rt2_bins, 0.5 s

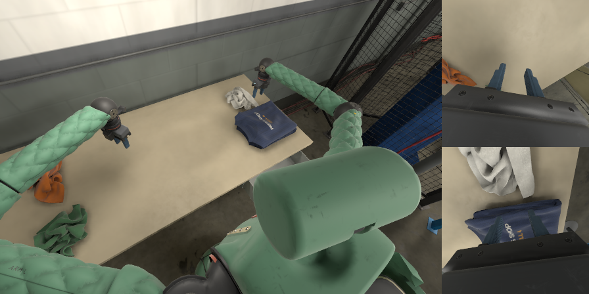R 792 -645 957, 0 1 -100, 0 -100 -1, 53. L 753 216 1062, 0 0 -100, -86 -50 0, 40. Base. Camera 113 201 1828, 43 -38 -82, -56 -83 9

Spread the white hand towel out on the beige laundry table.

0 138 103 84 128 128 128 150 128 128 128 128 128 128 162 128 128 128
